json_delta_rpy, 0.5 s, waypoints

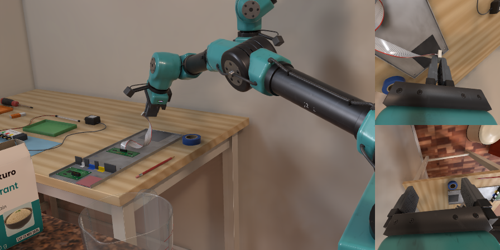R 549 -254 242, 0 0 -100, 0 100 0, 94. L 868 -165 98, 46 -16 -87, 64 -62 45, 6. Camera -22 1051 531, 50 -81 -31, -86 -51 -5

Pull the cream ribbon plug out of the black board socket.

{"right": {"position": {"x": 0.2, "y": -0.6, "z": 0.0}}, "left": {"position": {"x": -2.7, "y": -24.8, "z": -50.0}, "rotation": {"roll": 13.6, "pitch": -2.8, "yaw": -29.3}, "grip": 0.00}}
